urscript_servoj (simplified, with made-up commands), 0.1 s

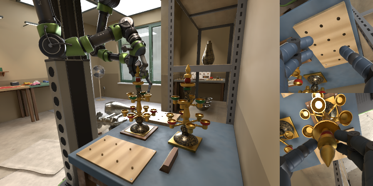R joints -44 0 111 -33 -89 -128, 400 3 300, -1 0 -100, -97 26 1, 26, tips 0 -22 144, 12 20 146, -12 22 146. L joints -3 -33 114 -36 -57 -100, 305 241 168, 18 -10 -98, 51 86 0, 40, tips 0 29 145, 12 -28 147, -12 -28 146. Torso joints 829. Base. Camera 748 -556 333, -51 84 -19, 86 51 -3
right: servoj([-0.7634, -0.0043, 1.9415, -0.5768, -1.5588, -2.2283])
right: rq_move(202)
right: set_thumb([0.000, -0.022, 0.144])
right: set_index([0.012, 0.020, 0.146])
right: set_middle([-0.012, 0.022, 0.146])
left: servoj([-0.0457, -0.5741, 1.9872, -0.6249, -0.9924, -1.7428])
left: rq_move(173)
left: set_thumb([0.000, 0.029, 0.145])
left: set_index([0.012, -0.028, 0.147])
left: set_middle([-0.012, -0.028, 0.146])
set_torso([0.829])
set_base([0.000, 0.000, 0.0000])

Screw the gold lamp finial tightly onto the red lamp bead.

right: servoj([-0.6862, -0.0745, 2.0175, -0.2604, -1.3048, -2.7684])
right: rq_move(208)
right: set_thumb([0.000, -0.021, 0.145])
right: set_index([0.012, 0.019, 0.146])
right: set_middle([-0.012, 0.021, 0.146])
left: servoj([-0.0428, -0.5735, 1.9865, -0.6233, -0.9909, -1.7455])
left: set_index([0.012, -0.029, 0.147])
